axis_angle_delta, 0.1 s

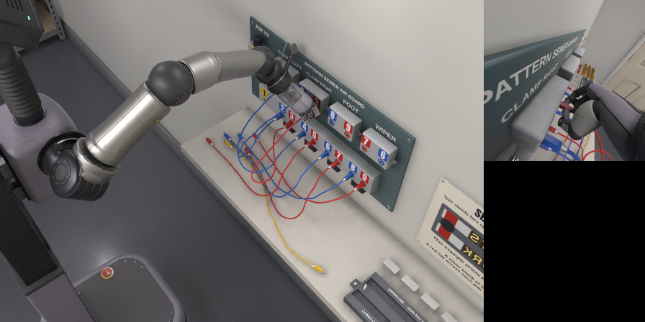R 645 -258 261, 46 -2 -89, -6 -100 -1, 0, tips 10 37 86, 14 53 93, 6 38 52, -9 37 47. Base. Camera -62 -953 1269, 36 52 -77, 80 -60 -4

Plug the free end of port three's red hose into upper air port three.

position: 0.8 0.3 0.2; rotation: -0.99 -0.09 0.06 8.2; thumb: 0.9 2.0 -1.6; index: 0.9 -3.3 -3.0; middle: 0.0 0.0 0.0; ring: 0.0 0.0 0.0
base: 0.0 0.0 0.0
